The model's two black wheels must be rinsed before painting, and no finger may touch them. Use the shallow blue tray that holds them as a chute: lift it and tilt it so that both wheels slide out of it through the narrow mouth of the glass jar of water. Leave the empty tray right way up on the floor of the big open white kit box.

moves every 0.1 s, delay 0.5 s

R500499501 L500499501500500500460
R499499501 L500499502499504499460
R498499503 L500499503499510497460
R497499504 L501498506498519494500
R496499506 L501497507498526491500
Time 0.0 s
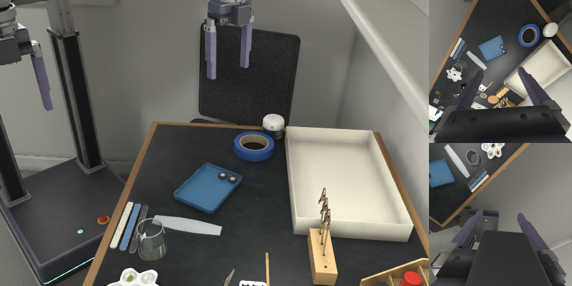C534 R418587398500600500424500435080e404524419 L507587446500600500576500565080e491524465

R495499506 L502497508499530489460
R495499507 L501496508500531488460
R495499507 L502495508500532488500
R496499507 L501494508501532488500
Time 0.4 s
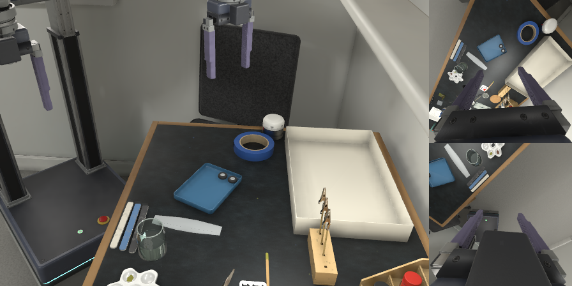C534 R418587398500600500424500435080e403524419 L507587446502600499581499558076e490524466

R496499506 L501493508502531488500
R497499504 L501493508503530487500
R498499503 L500492507504530487500
L500491507505531486500
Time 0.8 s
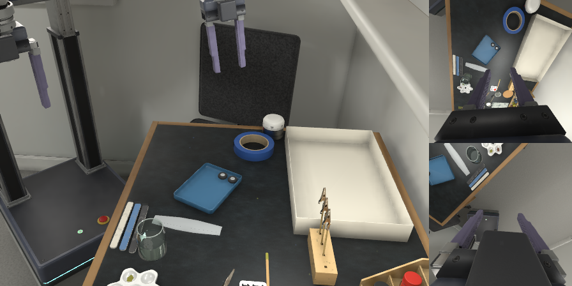C534 R416587401500600500424500435080e402524421 L508586449515599495597487522040e483524471

R499499501 L499491506506531486500
L499490507507530486500
L498490506507530485500
L498489507508529485500
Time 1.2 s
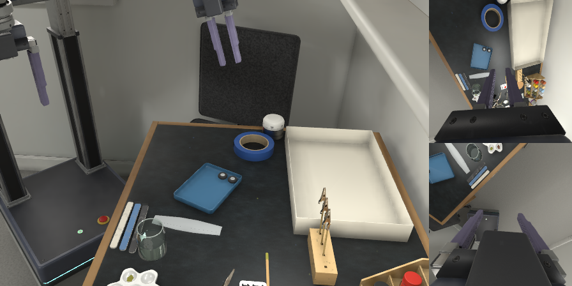C534 R415587402500600500424500435080e400524423 L509584452527596489594471482022e476524478

L498488506509529485500
L497488506509528484500
L497487506510528484500
L496487506511527484500
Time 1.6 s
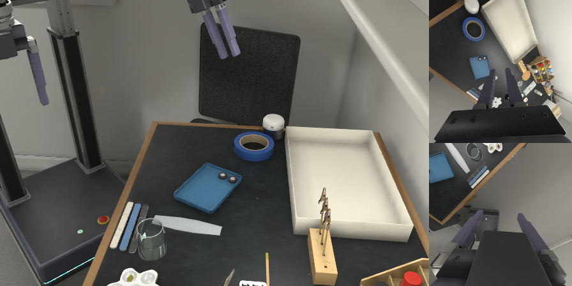C534 R415587403500600500424500435080e400524423 L508581454537591484575460448022e469524484

L495486505511527483500
L494486504512527483500
L494485504512526482500
L493485504513525482500
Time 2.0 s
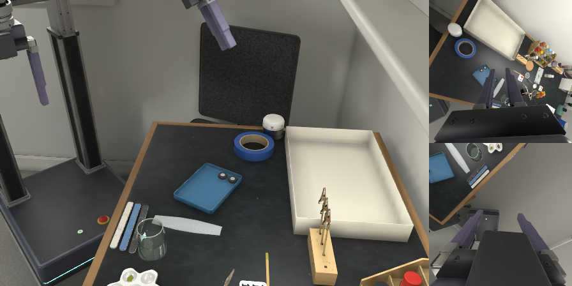C534 R415587403500600500424500435080e400524423 L508577456548585477541456420022e462524490

L492485504513524482500
L491484504513524481500
L493486504512521483500
L494489503509516487500
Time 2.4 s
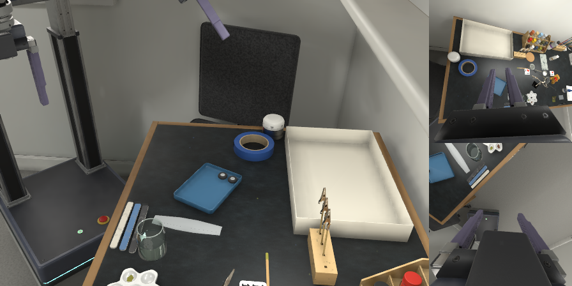C534 R415587403500600500424500435080e400524423 L506572458557577470495467406022e456524496

L496493502506510492500
hold
hold
hold
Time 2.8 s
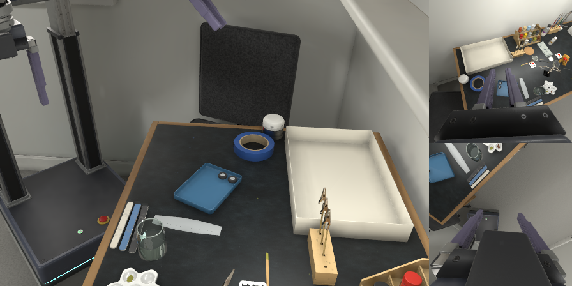C534 R415587403500600500424500435080e400524423 L503566459564568463459489409022e449524502

L500499500
hold
hold
R500499501
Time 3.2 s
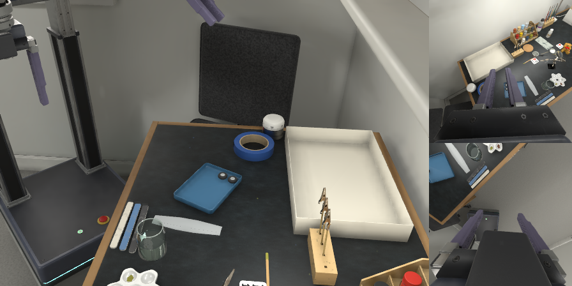C534 R415587403500600500424500435080e400524423 L501564460565564460448500415022e446524505

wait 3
R499500500
R499503500e500504500 L500502501e500504501
R500507501e500508500 L500506501e500508501
R500512501e500513500 L500511501e500513501
R500515501e500516500 L500515500e500516500
R500519500e500520500 L500519500e500520500
R500523500e500523500 L499523500e500523500
R500526500e500525500 L499526501e500525500
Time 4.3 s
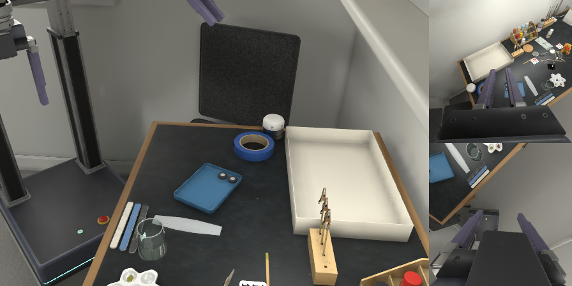C534 R415587403500600500424500435080e400524423 L501564460565564460448500415022e446524505

R500529501e500525500 L499529501e502525499
R500530501e500525500 L500529501e502525499
R500530501e500525500 L500528500e502525499
R499530500e500525500 L500527500e501525499
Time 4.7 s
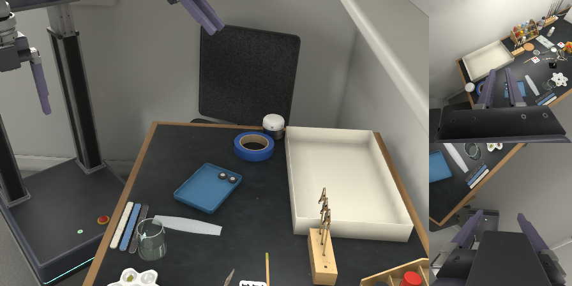C534 R415593403500600500424500435080e400530423 L501570460565564460448500414022e446530505

R499531500e500525500 L500528500e501525499
R499531500e500525500 L500528501e501525500
R500531500e500525500 L500527501e500525500
R500530500e500525500 L500527501e500525500
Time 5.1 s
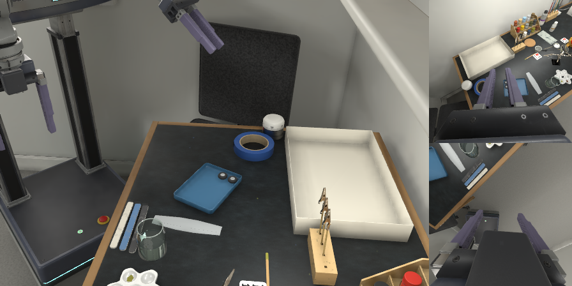C534 R415601403500600500424500435080e400540423 L501579460565565460448500415022e446540505

R500530501e500525500 L500526500e500525500
R500530501e500525500 L500527500e500525500
R500531501e500525500 L499527500e500525500
R500531500e500525500 L499528501e500525500
